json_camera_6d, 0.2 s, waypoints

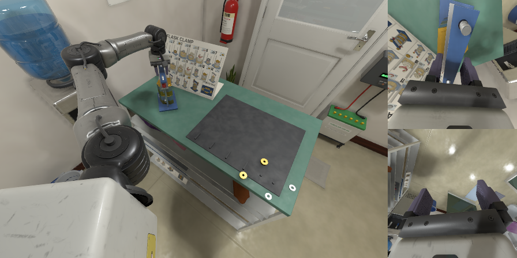R 357 521 74, 0 61 80, 12 79 -60, 94. L -168 -303 820, 0 61 79, -98 17 -13, 40. Base. Head 83 53. Camera 674, 0 -61 -80
{"right": {"position": [0.357, 0.521, 0.074], "rotation": [0.993, -0.097, 0.073, 0.121, 0.789, -0.602], "gripper": 0.094}, "left": {"position": [-0.168, -0.303, 0.820], "rotation": [0.214, 0.775, -0.594, -0.977, 0.168, -0.133], "gripper": 0.040}, "base": [0.000, 0.000, 0.000], "head": [1.450, 0.920]}

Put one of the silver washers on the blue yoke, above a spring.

{"right": {"position": [0.357, 0.521, 0.074], "rotation": [0.993, -0.097, 0.073, 0.121, 0.789, -0.602], "gripper": 0.094}, "left": {"position": [-0.168, -0.312, 0.808], "rotation": [0.214, 0.774, -0.595, -0.977, 0.168, -0.133], "gripper": 0.040}, "base": [0.000, 0.000, 0.000], "head": [1.448, 0.920]}
